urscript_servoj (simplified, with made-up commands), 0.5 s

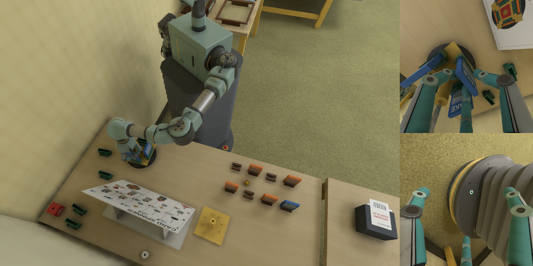R joints -20 37 -57 45 -54 32 36, -78 -314 407, -12 48 -87, 42 82 39, 142, tips 0 -82 147, 71 41 147, -71 41 147. L joints 82 21 -93 76 -127 97 57, 578 102 859, 4 -2 -100, 87 50 2, 29, tips 0 24 147, 19 -11 146, -19 -11 146. Torso joints 363. Base. Camera 620 704 1820, -34 -41 -85, -76 66 -1
right: servoj([-0.3479, 0.6390, -0.9995, 0.7837, -0.9423, 0.5515, 0.6359])
right: rq_move(0)
right: set_thumb([0.000, -0.082, 0.147])
right: set_index([0.071, 0.041, 0.147])
right: set_middle([-0.071, 0.041, 0.147])
left: servoj([1.4258, 0.3659, -1.6158, 1.3328, -2.2141, 1.6884, 0.9861])
left: rq_move(202)
left: set_thumb([0.000, 0.024, 0.147])
left: set_index([0.019, -0.011, 0.146])
left: set_middle([-0.019, -0.011, 0.146])
set_torso([0.363])
set_base([0.000, 0.000, 0.0000])

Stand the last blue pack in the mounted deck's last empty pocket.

left: servoj([1.4648, 0.3771, -1.6133, 1.3600, -2.1997, 1.7226, 0.9830])
left: rq_move(191)
left: set_thumb([0.000, 0.026, 0.147])
left: set_index([0.022, -0.013, 0.146])
left: set_middle([-0.022, -0.013, 0.147])
set_base([0.000, 0.000, 0.0001])
